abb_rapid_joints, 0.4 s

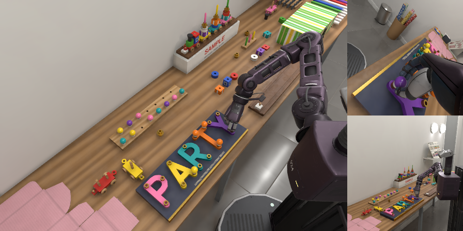R joints 60 110 -89 134 112 -38 -58, 255 -293 76, 0 0 -100, 47 88 0, 23, tips 12 19 104, 20 55 105, 5 55 105, -9 35 47, -18 35 43. Torso joints 643. Base. Camera 486 366 994, 2 -61 -79, -100 -3 -1
MoveAbsJ [60.3,110.3,-88.6,134.2,112.2,-37.7,-58.0], vmax, fine, tool0;
g_MoveTo 23.3;
Set_thumb [12.2,19.2,104.4];
Set_index [20.3,55.2,105.3];
Set_middle [4.9,55.1,104.8];
Set_ring [-8.8,35.4,47.4];
Set_little [-18.2,34.9,43.1];
Set_torso [643.1];
Set_base [0.0,0.0,0.0];

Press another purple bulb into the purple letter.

MoveAbsJ [64.6,110.4,-83.1,127.5,121.8,-43.3,-59.0], vmax, fine, tool0;
g_MoveTo 53.7;
Set_thumb [12.2,5.2,104.4];
Set_index [20.3,72.2,105.3];
Set_middle [4.9,72.1,104.8];
Set_ring [-8.8,34.0,54.0];
Set_little [-17.4,33.6,48.3];
Set_base [0.0,-0.1,0.0];
